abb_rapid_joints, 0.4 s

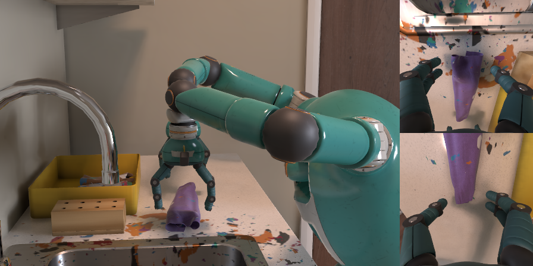R joints 134 44 -85 96 113 -86 82, 460 2 73, -1 0 -100, 100 -6 -1, 72, tips 0 -45 145, 12 44 147, -12 44 147. L joints 111 78 -67 111 -76 96 57, 469 226 61, 1 0 -100, 100 -5 1, 92, tips 0 55 145, 12 -54 147, -12 -54 147. Torso joints 394. Base. Camera 501 1267 412, -6 -98 -18, -100 7 -1
T_ROB_R: MoveAbsJ [133.9,44.1,-85.5,95.8,112.7,-86.0,82.2], vmax, fine, tool0;
T_ROB_R: g_MoveTo 71.8;
T_ROB_R: Set_thumb [0.0,-44.9,145.4];
T_ROB_R: Set_index [11.5,43.7,146.7];
T_ROB_R: Set_middle [-11.5,44.3,146.8];
T_ROB_L: MoveAbsJ [111.5,78.2,-67.0,111.3,-75.6,95.9,57.4], vmax, fine, tool0;
T_ROB_L: g_MoveTo 92.1;
T_ROB_L: Set_thumb [0.0,55.0,145.1];
T_ROB_L: Set_index [11.5,-54.1,146.7];
T_ROB_L: Set_middle [-11.5,-54.1,146.6];
Set_torso [394.4];
Set_base [0.0,0.0,0.0];

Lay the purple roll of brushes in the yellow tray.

T_ROB_R: MoveAbsJ [132.0,43.4,-85.4,94.1,114.0,-86.3,80.7], vmax, fine, tool0;
T_ROB_R: g_MoveTo 67.8;
T_ROB_R: Set_thumb [0.0,-43.3,145.9];
T_ROB_R: Set_index [11.5,40.8,146.8];
T_ROB_R: Set_middle [-11.5,42.5,146.8];
T_ROB_L: MoveAbsJ [110.4,77.9,-67.5,111.7,-76.7,94.7,58.1], vmax, fine, tool0;
T_ROB_L: g_MoveTo 90.2;
T_ROB_L: Set_thumb [0.0,54.1,145.2];
T_ROB_L: Set_index [11.5,-52.9,146.7];
T_ROB_L: Set_middle [-11.5,-52.8,146.6];
Set_base [-0.1,0.0,0.0];
